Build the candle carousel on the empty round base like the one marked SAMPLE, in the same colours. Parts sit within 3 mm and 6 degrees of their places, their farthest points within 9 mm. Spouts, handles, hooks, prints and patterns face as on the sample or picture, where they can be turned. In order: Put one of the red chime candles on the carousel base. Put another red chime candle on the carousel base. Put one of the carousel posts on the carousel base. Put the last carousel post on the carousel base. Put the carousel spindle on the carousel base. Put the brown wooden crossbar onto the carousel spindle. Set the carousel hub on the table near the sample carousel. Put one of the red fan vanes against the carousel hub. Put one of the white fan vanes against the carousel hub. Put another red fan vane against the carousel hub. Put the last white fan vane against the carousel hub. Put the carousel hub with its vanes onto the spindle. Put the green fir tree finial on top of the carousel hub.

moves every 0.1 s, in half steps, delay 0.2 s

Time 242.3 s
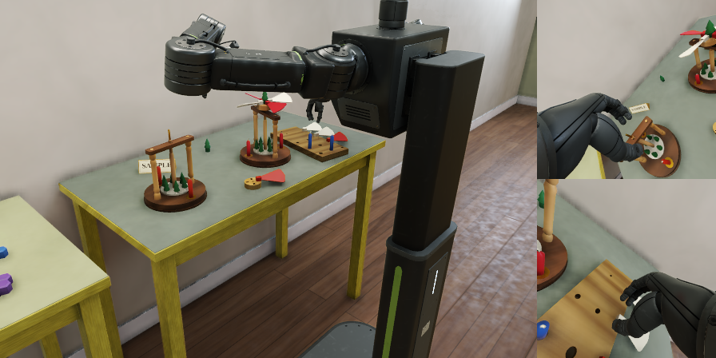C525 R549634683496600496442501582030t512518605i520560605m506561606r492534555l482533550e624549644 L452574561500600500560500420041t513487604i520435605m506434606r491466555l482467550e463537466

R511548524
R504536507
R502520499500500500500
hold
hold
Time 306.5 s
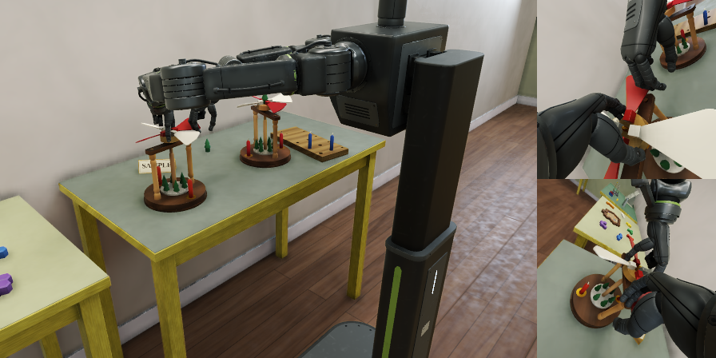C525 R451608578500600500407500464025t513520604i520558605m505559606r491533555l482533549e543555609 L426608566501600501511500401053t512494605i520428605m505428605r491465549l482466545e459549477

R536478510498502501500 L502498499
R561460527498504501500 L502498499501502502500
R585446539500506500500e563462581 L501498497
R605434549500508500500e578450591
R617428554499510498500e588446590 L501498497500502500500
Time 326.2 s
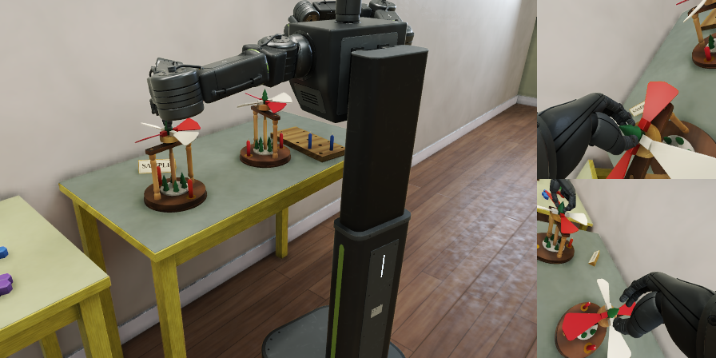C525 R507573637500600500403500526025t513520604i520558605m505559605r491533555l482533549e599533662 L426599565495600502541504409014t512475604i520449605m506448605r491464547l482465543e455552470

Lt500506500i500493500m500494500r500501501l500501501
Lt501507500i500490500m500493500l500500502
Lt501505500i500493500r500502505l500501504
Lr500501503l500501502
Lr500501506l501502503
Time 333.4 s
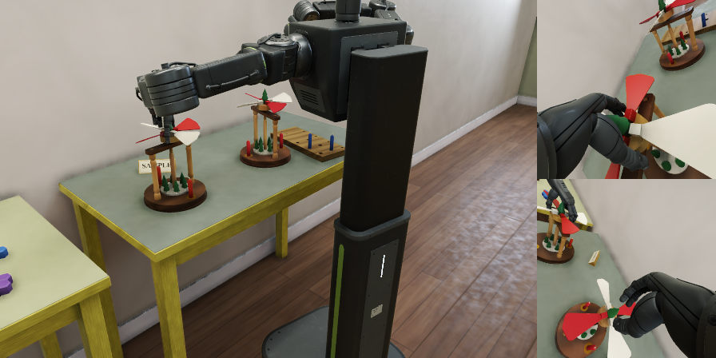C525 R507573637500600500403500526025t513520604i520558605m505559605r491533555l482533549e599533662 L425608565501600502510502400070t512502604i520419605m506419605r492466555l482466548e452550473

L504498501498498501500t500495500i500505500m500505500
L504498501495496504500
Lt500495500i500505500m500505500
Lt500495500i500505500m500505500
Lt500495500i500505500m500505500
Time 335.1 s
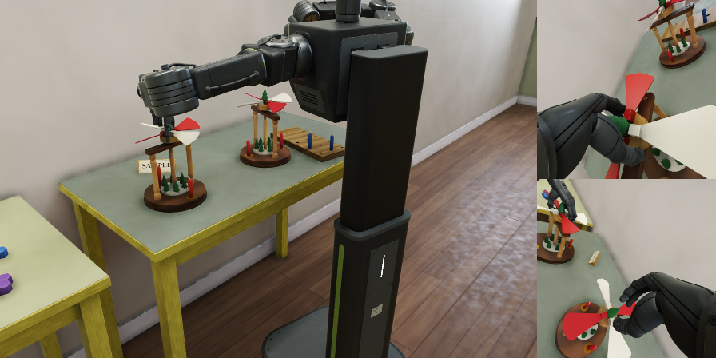C525 R507573637500600500403500526025t513520604i520558605m505559605r491533555l482533549e599533662 L425608565500600501510501401053t512494605i520428605m506428605r492466551l482467546e452551473

hold
hold
hold
hold
hold
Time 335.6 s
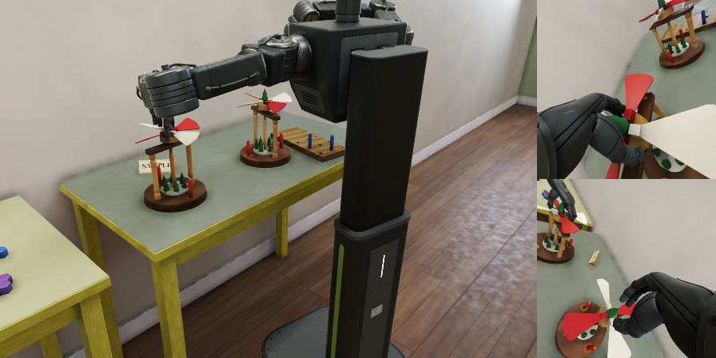C525 R507573637500600500403500526025t513520604i520558605m505559605r491533555l482533549e599533662 L425608565500600501510501400054t513494604i520428605m506428605r491465549l482466545e452551473

Lt500494500i500503500m500503500r500499499
Lt500498500i500501500m500501500r500500499
Lt500501500i500499500m500499500r500501500
Lt500501500i500499500m500499500r500500501
Lt500502500i500498500m500498500
Lt500503500i500497500m500497500
Lt500506500i500494500m500494500r500500501l500500501
Lt500506500i500494500m500494500r500500502l500501502
Lt500504500r500500503l500501503
hold
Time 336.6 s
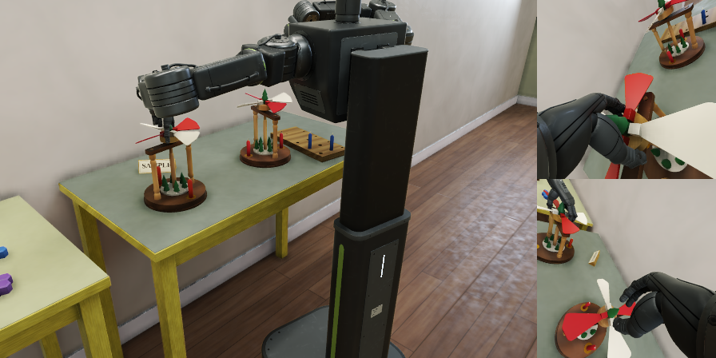C525 R507573637500600500403500526025t513520604i520558605m505559605r491533555l482533549e599533662 L425609565500600501510501400064t513499605i520422605m506423605r492465550l482466545e452551473

Ll501501502
Lr500500502l501500502
hold
hold
Lr500501501l500500501
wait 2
L504484499
L504470499
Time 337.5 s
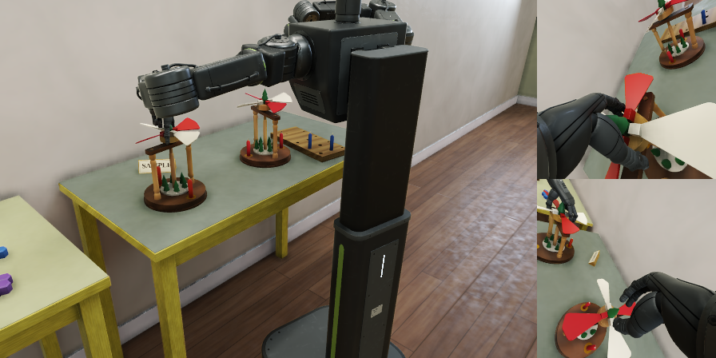C525 R507573637500600500403500526025t513520604i520558605m505559605r491533555l482533549e599533662 L425609565500600501510501400070t512502605i520420605m506420605r492466555l482467550e452551473

L502454499
L504446499500502500500
L506432494500506500500
L512422486500510500500t500497500i499503500m500503500
L524412470500514500500t500495500i499505500m500504500
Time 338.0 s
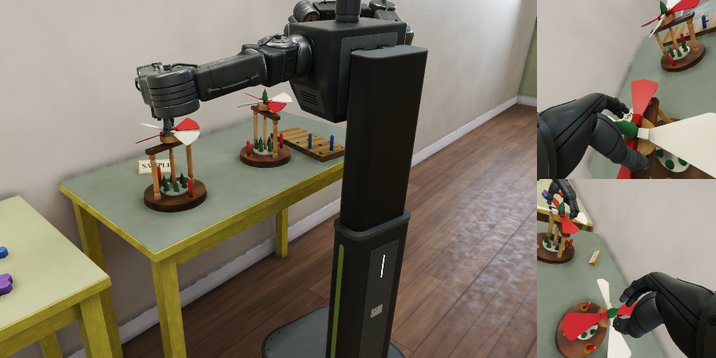C525 R507573637500600500403500526025t513520604i520558605m505559605r491533555l482533549e599533662 L425600565500600501509501400070t513502605i520420605m506420605r492466555l482467550e453551472

L536410453500514500500t500499500i500501500m500501500e535518472
L544422447500504500500t500494500i500503500m500503500r500500499l500500499
L547438448500494500500t500498500i500501500m500501500r500500501l501500500
L540460460499488498500t500496500i500502500m500502500r500500499
L532474474499488498500t500501500r500500501l500500501
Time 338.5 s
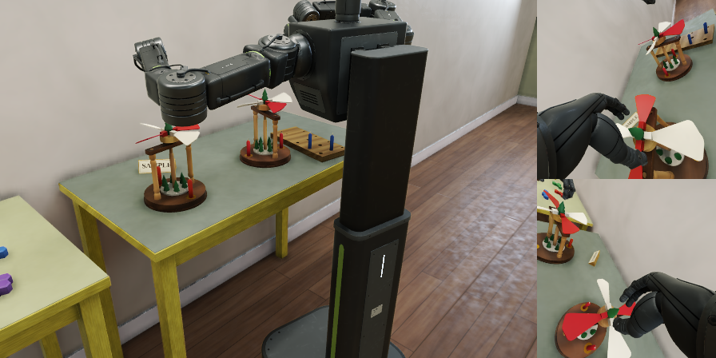C525 R507573636500600500403500526025t513520604i520558605m505559605r491533555l482533549e599533662 L431584557499600502504502400059t513496605i520424605m506424605r492466555l482467550e460554467

hold
hold
L505498496500498500500
Ll500500499
hold
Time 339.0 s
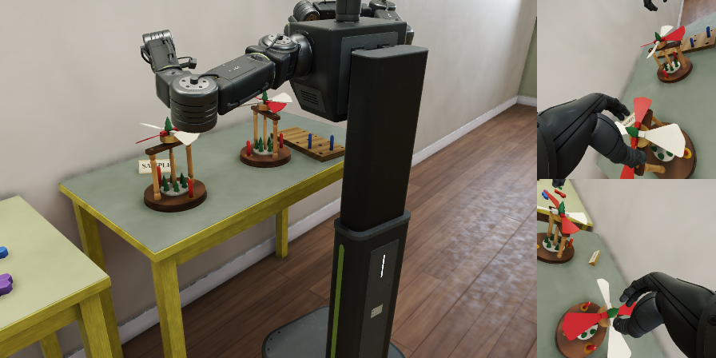C525 R507573637500600500403500526025t513520604i520558605m505559605r491533555l482533549e599533662 L435581554500600501509501400059t513497605i520425605m506425605r492466556l482467551e464555464

L504498499
hold
hold
hold
hold
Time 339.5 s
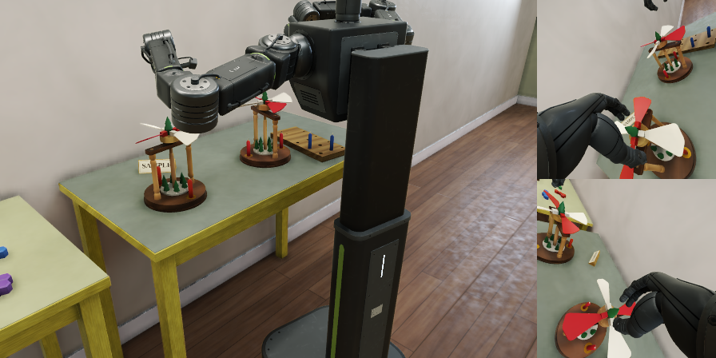C525 R507573637500600500403500526025t513520604i520558605m505559605r491533555l482533549e599533662 L435581554500600501510501400059t513497605i520425605m506425605r492466556l482467550e464555464

hold
hold
hold
hold
hold
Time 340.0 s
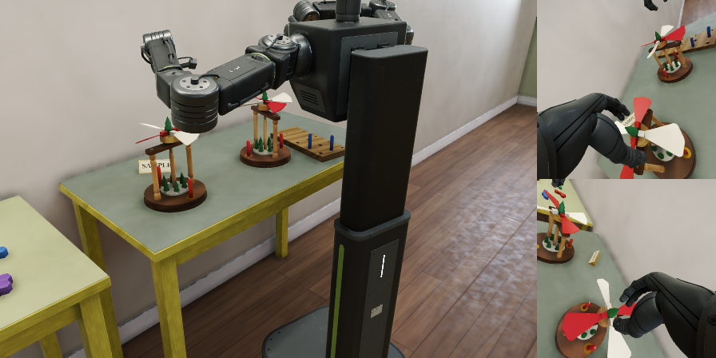C525 R507573637500600500403500526025t513520604i520558605m505559605r491533555l482533549e599533662 L435581554500600501510501400059t513497605i520425605m506425605r492466556l482467550e464555464

done
